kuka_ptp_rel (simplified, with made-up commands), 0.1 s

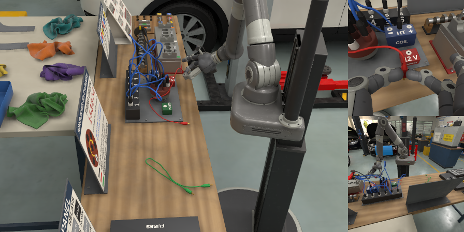R joints 64 29 -3 141 92 60 -94, 411 -311 85, 80 -3 -60, -4 -100 1, 4, tips 0 -17 159, 30 96 176, 0 10 161, -30 96 176. Torso joints 812. Base. Camera 198 1501 1171, 11 -79 -60, -99 -17 3

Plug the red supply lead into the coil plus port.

PTP_REL {A1 1.18, A2 2.64, A3 1.19, A4 0.34, A5 2.10, A6 5.50, A7 -5.39}
GRIP(0.0)
SET_ring({ring_x 0.0, ring_y -0.9, ring_z -0.1})
